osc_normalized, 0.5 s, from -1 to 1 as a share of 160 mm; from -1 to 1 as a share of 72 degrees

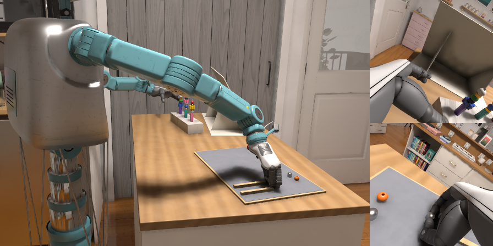R 426 -652 4, 15 -7 -99, -44 -90 0, 2, tips 18 33 106, 18 58 108, 6 43 70. L 635 193 95, -8 -92 -37, -99 4 12, 96, tips 15 12 123, 21 -106 124, 4 -106 125. Base. Camera -360 -1256 463, 57 77 -27, 81 -59 2

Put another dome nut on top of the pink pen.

[0.008, 0.003, 0.064, 0.000, 0.000, 0.000, 1.00, 0.000, 0.000, 0.000, 0.000, 0.000, 0.000, 0.000, 0.007, -0.010, 0.000, 0.000, 0.000, 0.000, 0.000, 0.000, -1.00, 0.000, 0.000, 0.000, 0.000, 0.000, 0.000, 0.000, 0.000, 0.000, 0.000, 0.000, 0.000]
